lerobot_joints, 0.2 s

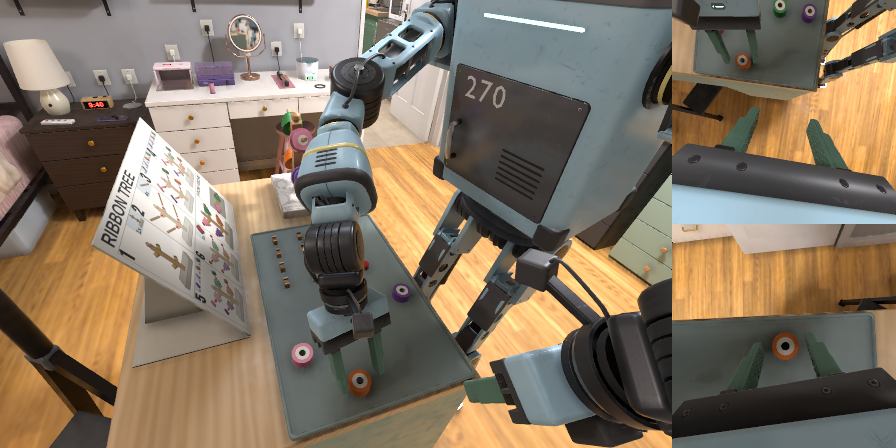R joints 83 -13 -111 45 109 -43 140, 474 179 42, 0 46 -89, 100 1 0, 54. L joints 67 68 -62 108 99 -83 111, 391 316 192, -9 -37 -93, -97 25 -1, 63. Torso joints 509. Base. Camera 637 368 530, -39 -68 -62, -88 47 4
{"right_j1.pos": 82.7, "right_j2.pos": -12.9, "right_j3.pos": -111.1, "right_j4.pos": 45.5, "right_j5.pos": 108.8, "right_j6.pos": -43.5, "right_j7.pos": 139.6, "right_grip.pos": 49, "left_j1.pos": 67.1, "left_j2.pos": 68.1, "left_j3.pos": -61.8, "left_j4.pos": 107.7, "left_j5.pos": 98.8, "left_j6.pos": -82.8, "left_j7.pos": 110.9, "left_grip.pos": 57, "t1.pos": 509.4, "forward.pos": 0.0, "left.pos": 0.0, "turn_left.pos": 0.0}

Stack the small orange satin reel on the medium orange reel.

{"right_j1.pos": 80.2, "right_j2.pos": -14.4, "right_j3.pos": -110.5, "right_j4.pos": 41.4, "right_j5.pos": 108.6, "right_j6.pos": -43.5, "right_j7.pos": 137.0, "right_grip.pos": 49, "left_j1.pos": 67.1, "left_j2.pos": 68.1, "left_j3.pos": -61.8, "left_j4.pos": 107.6, "left_j5.pos": 98.8, "left_j6.pos": -82.8, "left_j7.pos": 110.9, "left_grip.pos": 57, "t1.pos": 509.5, "forward.pos": 0.1, "left.pos": 0.0, "turn_left.pos": 0.0}
